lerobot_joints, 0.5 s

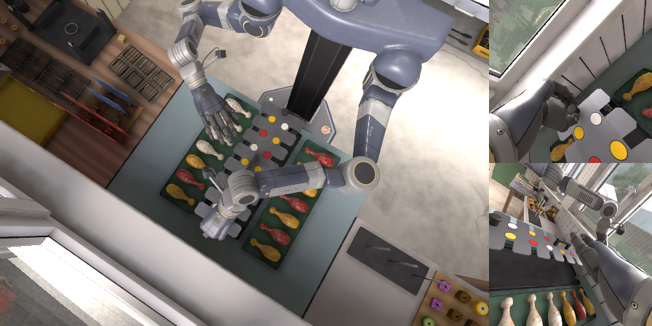R joints 82 62 -69 121 104 -65 -29, 398 -158 202, 22 38 -90, 45 78 44, 30, tips 55 104 74, 27 143 97, 4 153 102, -18 145 98, -40 122 85. L joints 6 94 -81 53 65 -70 39, 675 -7 190, 0 0 -100, -98 18 0, 17, tips 15 -30 124, 24 -61 125, 6 -63 125, -10 -43 56, -22 -42 51. Torso joints 509. Base. Camera 648 85 1135, -18 -12 -98, -52 85 0
{"right_j1.pos": 82.1, "right_j2.pos": 61.8, "right_j3.pos": -69.2, "right_j4.pos": 120.6, "right_j5.pos": 104.0, "right_j6.pos": -64.9, "right_j7.pos": -29.3, "right_grip.pos": 31, "right_thumb_x.pos": 55.3, "right_thumb_y.pos": 103.7, "right_thumb_z.pos": 74.3, "right_index_x.pos": 26.7, "right_index_y.pos": 143.2, "right_index_z.pos": 96.8, "right_middle_x.pos": 4.3, "right_middle_y.pos": 153.3, "right_middle_z.pos": 102.1, "right_ring_x.pos": -17.8, "right_ring_y.pos": 144.8, "right_ring_z.pos": 98.0, "right_little_x.pos": -39.6, "right_little_y.pos": 122.5, "right_little_z.pos": 84.9, "left_j1.pos": 5.6, "left_j2.pos": 94.1, "left_j3.pos": -81.0, "left_j4.pos": 52.7, "left_j5.pos": 64.9, "left_j6.pos": -70.0, "left_j7.pos": 39.0, "left_grip.pos": 18, "left_thumb_x.pos": 15.2, "left_thumb_y.pos": -29.9, "left_thumb_z.pos": 123.8, "left_index_x.pos": 23.9, "left_index_y.pos": -61.4, "left_index_z.pos": 125.1, "left_middle_x.pos": 6.3, "left_middle_y.pos": -62.5, "left_middle_z.pos": 124.7, "left_ring_x.pos": -9.9, "left_ring_y.pos": -42.9, "left_ring_z.pos": 56.0, "left_little_x.pos": -21.7, "left_little_y.pos": -41.5, "left_little_z.pos": 51.1, "t1.pos": 509.0, "forward.pos": 0.0, "left.pos": 0.0, "turn_left.pos": 0.0}

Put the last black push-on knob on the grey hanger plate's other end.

{"right_j1.pos": 77.4, "right_j2.pos": 62.0, "right_j3.pos": -69.8, "right_j4.pos": 117.6, "right_j5.pos": 101.4, "right_j6.pos": -62.9, "right_j7.pos": -28.8, "right_grip.pos": 30, "right_thumb_x.pos": 55.6, "right_thumb_y.pos": 103.7, "right_thumb_z.pos": 74.2, "right_index_x.pos": 26.7, "right_index_y.pos": 143.2, "right_index_z.pos": 96.7, "right_middle_x.pos": 4.0, "right_middle_y.pos": 153.0, "right_middle_z.pos": 101.7, "right_ring_x.pos": -17.9, "right_ring_y.pos": 144.7, "right_ring_z.pos": 98.1, "right_little_x.pos": -39.5, "right_little_y.pos": 122.6, "right_little_z.pos": 84.8, "left_j1.pos": 5.6, "left_j2.pos": 93.7, "left_j3.pos": -81.0, "left_j4.pos": 52.7, "left_j5.pos": 64.6, "left_j6.pos": -69.8, "left_j7.pos": 39.0, "left_grip.pos": 21, "left_thumb_x.pos": 15.1, "left_thumb_y.pos": -27.4, "left_thumb_z.pos": 124.1, "left_index_x.pos": 24.0, "left_index_y.pos": -63.5, "left_index_z.pos": 125.2, "left_middle_x.pos": 6.4, "left_middle_y.pos": -64.7, "left_middle_z.pos": 124.8, "left_ring_x.pos": -10.1, "left_ring_y.pos": -43.2, "left_ring_z.pos": 55.8, "left_little_x.pos": -21.1, "left_little_y.pos": -40.7, "left_little_z.pos": 51.8, "t1.pos": 509.0, "forward.pos": 0.0, "left.pos": 0.0, "turn_left.pos": 0.0}
